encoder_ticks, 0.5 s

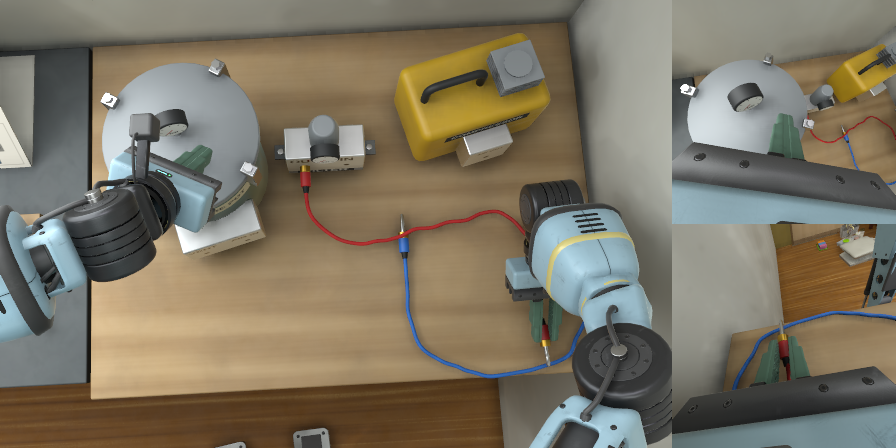R joints 78 55 -117 56 109 -101 2, 260 -537 32, -81 7 -58, 9 100 -1, 14. L joints 105 6 -100 85 64 -55 -124, 551 -104 273, 53 -35 -77, -55 -83 0, 0. Torso joints 509. Base. Camera 298 -225 1090, 17 -3 -98, -19 -98 0
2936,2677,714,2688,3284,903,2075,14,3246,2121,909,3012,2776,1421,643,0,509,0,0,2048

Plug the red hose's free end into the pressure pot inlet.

3031,2717,731,2881,3437,866,2450,0,3243,2120,908,3011,2776,1422,642,0,509,0,0,2048
